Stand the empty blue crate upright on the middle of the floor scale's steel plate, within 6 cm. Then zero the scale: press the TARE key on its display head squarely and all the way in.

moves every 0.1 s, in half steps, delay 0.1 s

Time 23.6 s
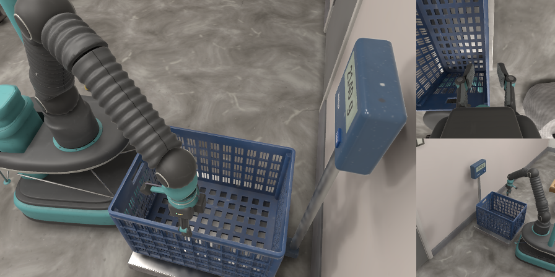C549 R485672332505600498474500403047e420567388

R547426511492500465476
R551438512490500462500
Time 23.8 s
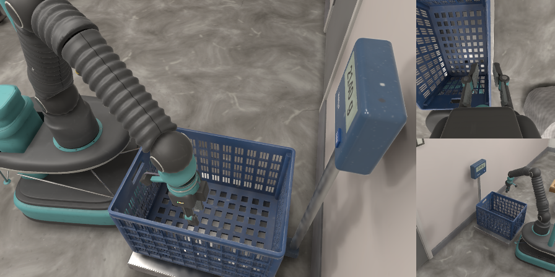C549 R489663333516599496474500403027e416563392

R552444510489500462488
R553446511489500462500
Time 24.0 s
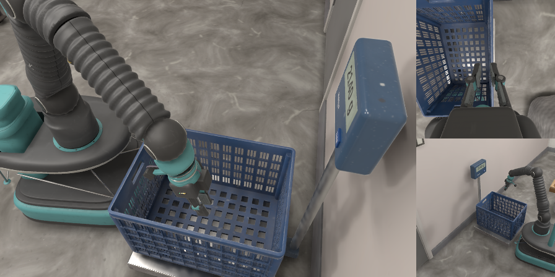C549 R495656335529595492474500403017e413560396

R553446513490500462489
R553444513491500460500
